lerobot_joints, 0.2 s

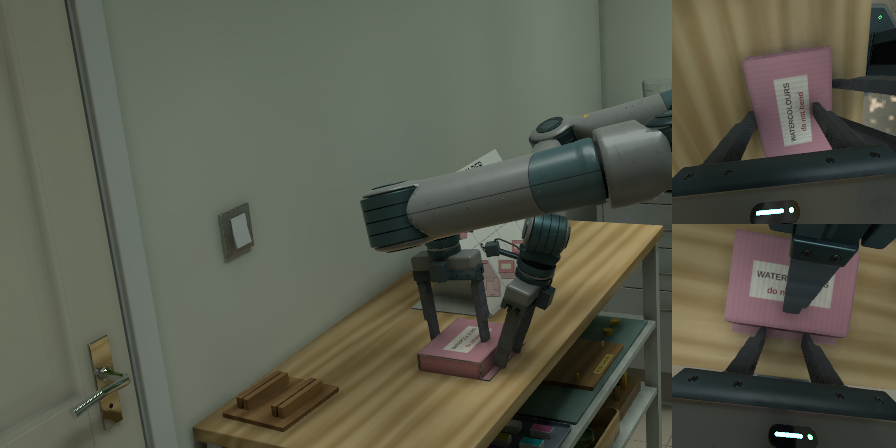R joints 77 -1 -110 111 -128 85 -67, 456 116 19, 33 4 -94, 11 -99 0, 60. L joints 79 30 -99 101 84 -79 -12, 556 124 43, -10 -1 -99, -99 -11 11, 95. Torso joints 782. Base. Camera -406 1600 794, 62 -74 -28, -78 -62 -11
{"right_j1.pos": 76.7, "right_j2.pos": -1.1, "right_j3.pos": -109.6, "right_j4.pos": 111.0, "right_j5.pos": -128.4, "right_j6.pos": 84.6, "right_j7.pos": -66.9, "right_grip.pos": 47, "left_j1.pos": 79.3, "left_j2.pos": 30.4, "left_j3.pos": -99.1, "left_j4.pos": 100.6, "left_j5.pos": 83.9, "left_j6.pos": -78.8, "left_j7.pos": -12.3, "left_grip.pos": 75, "t1.pos": 782.2, "forward.pos": 0.0, "left.pos": 0.0, "turn_left.pos": 0.0}

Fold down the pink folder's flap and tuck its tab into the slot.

{"right_j1.pos": 76.8, "right_j2.pos": -1.0, "right_j3.pos": -109.7, "right_j4.pos": 111.0, "right_j5.pos": -128.8, "right_j6.pos": 84.7, "right_j7.pos": -66.7, "right_grip.pos": 47, "left_j1.pos": 78.9, "left_j2.pos": 30.4, "left_j3.pos": -99.3, "left_j4.pos": 100.7, "left_j5.pos": 83.7, "left_j6.pos": -78.5, "left_j7.pos": -12.3, "left_grip.pos": 73, "t1.pos": 781.9, "forward.pos": -0.1, "left.pos": 0.0, "turn_left.pos": 0.0}
